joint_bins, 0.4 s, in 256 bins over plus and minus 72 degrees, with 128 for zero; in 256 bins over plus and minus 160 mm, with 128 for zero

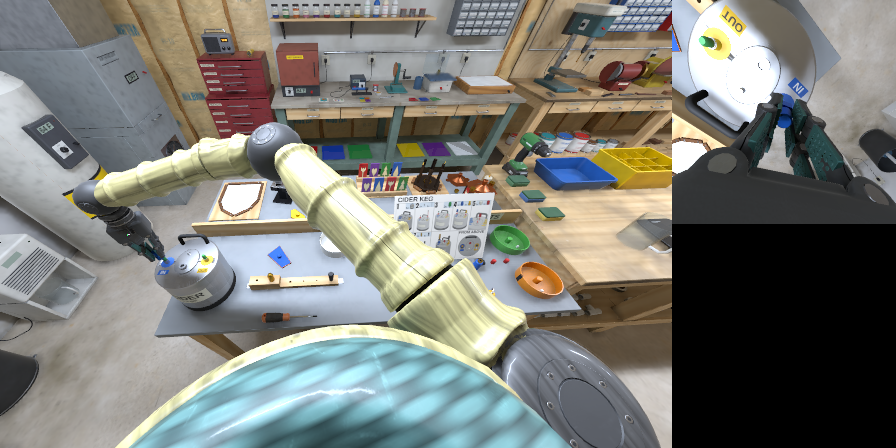R joints 97 -15 70 63 -73 -74 -116, 721 383 270, 0 0 -100, -19 98 0, 15. Torso joints 824. Base. Head -20 48. Camera 125 -27 871, 63 -23 -74, -34 -94 0

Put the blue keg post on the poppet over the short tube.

126 126 127 124 128 129 125 20 128 128 128 128 128 128
